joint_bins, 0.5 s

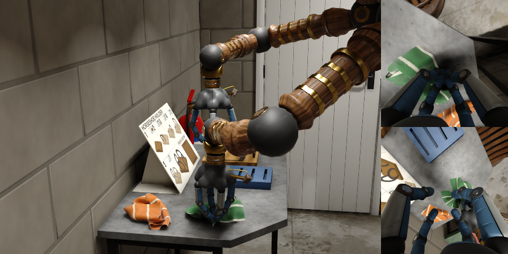R joints 34 78 -97 110 77 -88 -22, 605 -63 239, -1 0 -100, -14 99 0, 68, tips 0 -49 179, 38 0 179, 0 39 179, -39 0 179. L joints 45 62 -111 104 56 -78 5, 573 122 36, 2 -1 -100, -45 89 -2, 7, tips 0 12 180, 10 1 178, 0 -14 180, -15 -2 180. Torso joints 489. Base. Camera 364 1432 682, 20 -94 -26, -98 -20 -3

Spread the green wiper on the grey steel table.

118 125 125 104 127 137 111 59 128 134 128 125 128 127 128 124 127 131 128 127 162 138 108 160 109 156 97 0 128 128 128 128 128 128 128 128 128 128 128 128 128 128 128 128
